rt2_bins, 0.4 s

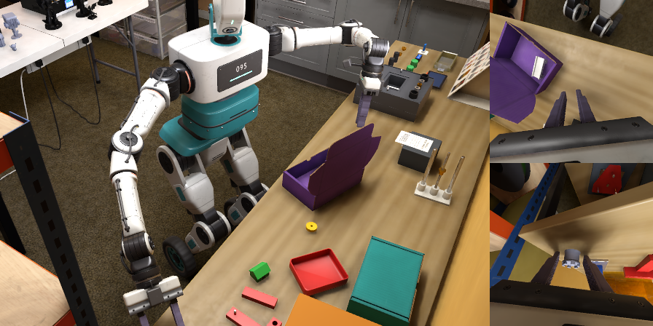R 668 -695 21, 73 -22 -65, 28 96 0, 59. L 484 254 137, 12 -22 -97, -64 73 -24, 25. Base. Camera 1157 -957 1064, -54 53 -65, 68 73 2

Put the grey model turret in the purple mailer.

0 128 128 128 128 128 128 157 128 128 128 128 128 128 206 128 128 128
